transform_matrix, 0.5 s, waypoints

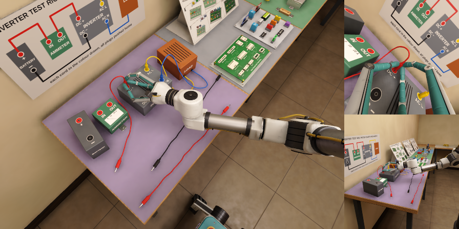R 727 -202 102, 95 17 -27, 23 -95 22, 7, tips 0 -14 198, 7 6 199, -3 5 197. Base. Camera 267 91 819, 28 -37 -88, -76 -65 3
matrix: 0.213 0.234 0.949 0.727 0.275 -0.946 0.172 -0.202 0.937 0.225 -0.266 0.102; gripper: 0.007; thumb: 0.000 -0.014 0.198; index: 0.007 0.006 0.199; middle: -0.003 0.005 0.197
base: 0.000 0.000 0.000

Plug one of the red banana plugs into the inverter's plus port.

matrix: 0.422 0.282 0.861 0.729 0.304 -0.939 0.159 -0.200 0.854 0.195 -0.482 0.107; gripper: 0.011; thumb: 0.000 -0.017 0.199; index: 0.009 0.007 0.199; middle: -0.006 0.006 0.197
